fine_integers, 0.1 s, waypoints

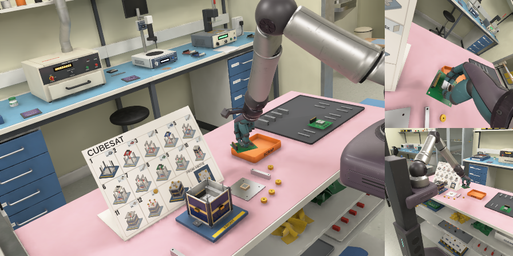R 619 -24 964, -1 0 -100, 91 -42 -1, 21, tips 15 29 124, 24 64 125, 7 64 125, -10 43 56, -22 42 51. Base. Camera -223 833 1585, 73 -55 -41, -64 -75 -14
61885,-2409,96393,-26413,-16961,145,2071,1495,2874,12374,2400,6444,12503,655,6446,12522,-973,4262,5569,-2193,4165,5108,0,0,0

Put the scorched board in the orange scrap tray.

64429,-8326,94740,-24268,-19974,43,594,1679,4808,11701,2257,5465,12210,535,5467,12176,-990,4201,5618,-2160,4165,5110,18,13,5
